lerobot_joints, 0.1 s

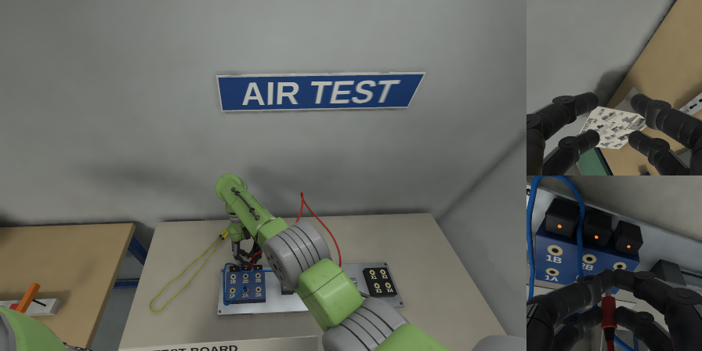R joints -34 32 41 3 54 -135 148, 428 54 129, -45 -22 -87, 44 -90 0, 0, tips 18 -5 145, 18 5 145, -18 6 145, -18 -17 147. L joints 80 -3 86 53 68 -115 11, 298 717 486, 59 49 -65, -50 -41 -76, 26, tips 18 21 146, 18 -21 147, -18 -21 147, -18 21 147. Torso joints 841. Base. Camera 113 6 867, 68 2 -74, 3 -100 0
{"right_j1.pos": -33.6, "right_j2.pos": 32.5, "right_j3.pos": 41.4, "right_j4.pos": 2.8, "right_j5.pos": 54.1, "right_j6.pos": -134.8, "right_j7.pos": 147.5, "right_grip.pos": 0, "right_thumb_x.pos": 18.4, "right_thumb_y.pos": -4.7, "right_thumb_z.pos": 144.8, "right_index_x.pos": 18.4, "right_index_y.pos": 4.8, "right_index_z.pos": 144.8, "right_middle_x.pos": -18.4, "right_middle_y.pos": 5.9, "right_middle_z.pos": 145.0, "right_ring_x.pos": -18.4, "right_ring_y.pos": -16.9, "right_ring_z.pos": 146.8, "left_j1.pos": 80.3, "left_j2.pos": -2.9, "left_j3.pos": 86.2, "left_j4.pos": 52.9, "left_j5.pos": 67.7, "left_j6.pos": -114.7, "left_j7.pos": 11.2, "left_grip.pos": 21, "left_thumb_x.pos": 18.4, "left_thumb_y.pos": 20.9, "left_thumb_z.pos": 146.4, "left_index_x.pos": 18.4, "left_index_y.pos": -21.2, "left_index_z.pos": 146.7, "left_middle_x.pos": -18.4, "left_middle_y.pos": -20.5, "left_middle_z.pos": 146.8, "left_ring_x.pos": -18.4, "left_ring_y.pos": 21.0, "left_ring_z.pos": 146.8, "t1.pos": 841.3, "forward.pos": 0.0, "left.pos": 0.0, "turn_left.pos": 0.0}

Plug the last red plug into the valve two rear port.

{"right_j1.pos": -33.7, "right_j2.pos": 32.3, "right_j3.pos": 41.5, "right_j4.pos": 2.9, "right_j5.pos": 54.1, "right_j6.pos": -134.8, "right_j7.pos": 147.5, "right_grip.pos": 0, "right_thumb_x.pos": 18.4, "right_thumb_y.pos": 17.3, "right_thumb_z.pos": 130.5, "right_index_x.pos": 18.4, "right_index_y.pos": -26.7, "right_index_z.pos": 122.3, "right_middle_x.pos": -18.4, "right_middle_y.pos": -27.2, "right_middle_z.pos": 123.0, "right_ring_x.pos": -18.4, "right_ring_y.pos": 22.6, "right_ring_z.pos": 123.1, "left_j1.pos": 80.3, "left_j2.pos": -2.9, "left_j3.pos": 86.3, "left_j4.pos": 52.9, "left_j5.pos": 67.8, "left_j6.pos": -114.7, "left_j7.pos": 11.2, "left_grip.pos": 21, "left_thumb_x.pos": 18.4, "left_thumb_y.pos": 20.9, "left_thumb_z.pos": 146.4, "left_index_x.pos": 18.4, "left_index_y.pos": -20.8, "left_index_z.pos": 147.1, "left_middle_x.pos": -18.4, "left_middle_y.pos": -20.8, "left_middle_z.pos": 146.9, "left_ring_x.pos": -18.4, "left_ring_y.pos": 21.3, "left_ring_z.pos": 146.9, "t1.pos": 841.3, "forward.pos": 0.0, "left.pos": 0.1, "turn_left.pos": 0.0}
